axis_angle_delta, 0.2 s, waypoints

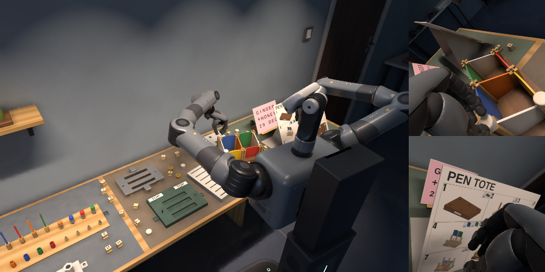R 419 -400 242, -1 0 -100, 82 -57 -1, 15, tips 17 31 124, 25 63 125, 6 62 125, -13 41 66. L 605 -35 170, 0 0 -100, 16 99 0, 10, tips 17 -32 123, 25 -60 125, 6 -58 125, -13 -40 66. Base. Camera -445 654 1012, 71 -41 -57, -48 -88 2

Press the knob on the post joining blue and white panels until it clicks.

right position: 0.0 0.0 0.0; gripper: 1.5; thumb: 0.0 0.0 0.0; index: 0.0 0.0 0.0; middle: 0.0 0.0 0.0; ring: 0.0 0.0 0.0
left position: 0.0 0.0 -0.5; gripper: 0.2; thumb: 0.0 -0.4 0.0; index: 0.0 0.5 0.0; middle: 0.0 0.6 0.0; ring: 0.0 0.0 0.0
base: 0.0 0.0 0.0
